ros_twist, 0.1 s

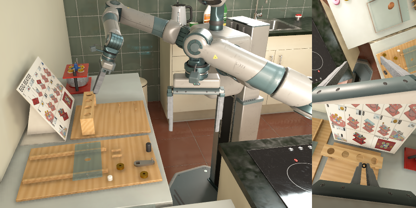R 588 -197 137, 42 -6 -91, -14 -99 0, 16. L 413 476 263, 0 0 -100, 91 -42 0, 128. Base. Camera 807 1164 743, -33 -83 -46, -93 37 -1

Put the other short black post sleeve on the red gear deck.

right_twist: {linear: {x: 0.002, y: -0.237, z: 0.063}, angular: {x: 0.00, y: 0.00, z: 0.00}}
right_gripper: {position: 0.000}
left_twist: {linear: {x: 0.000, y: 0.000, z: 0.000}, angular: {x: 0.00, y: 0.00, z: 0.00}}
left_gripper: {position: 0.128}
cmd_vel: {linear: {x: 0.000, y: 0.000}, angular: {z: 0.00}}
